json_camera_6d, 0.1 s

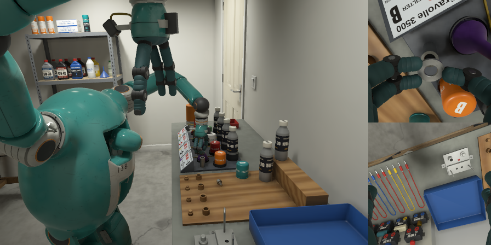R -51 -48 436, 4 96 29, 22 -29 93, 126, tips 0 -75 146, 12 74 147, -12 74 147. L 88 145 1186, 4 95 30, 46 -28 84, 21, tips 0 22 130, 12 -16 131, -12 -16 131. Base. Camera 572, -4 -96 -29
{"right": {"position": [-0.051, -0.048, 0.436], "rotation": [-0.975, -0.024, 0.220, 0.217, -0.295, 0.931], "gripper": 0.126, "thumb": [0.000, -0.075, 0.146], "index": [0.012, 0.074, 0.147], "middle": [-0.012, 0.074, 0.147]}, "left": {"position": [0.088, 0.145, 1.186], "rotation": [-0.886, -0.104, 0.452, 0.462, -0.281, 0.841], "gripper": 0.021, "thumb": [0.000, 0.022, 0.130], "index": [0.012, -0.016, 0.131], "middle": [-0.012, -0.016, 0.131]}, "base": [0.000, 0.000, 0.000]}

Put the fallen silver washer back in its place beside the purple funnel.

{"right": {"position": [-0.050, -0.047, 0.436], "rotation": [-0.975, -0.025, 0.219, 0.217, -0.295, 0.931], "gripper": 0.126, "thumb": [0.000, -0.075, 0.146], "index": [0.012, 0.074, 0.147], "middle": [-0.012, 0.074, 0.147]}, "left": {"position": [0.087, 0.147, 1.186], "rotation": [-0.897, -0.088, 0.433, 0.438, -0.298, 0.848], "gripper": 0.006, "thumb": [0.000, 0.017, 0.127], "index": [0.012, -0.013, 0.129], "middle": [-0.012, -0.013, 0.130]}, "base": [0.000, 0.000, 0.000]}
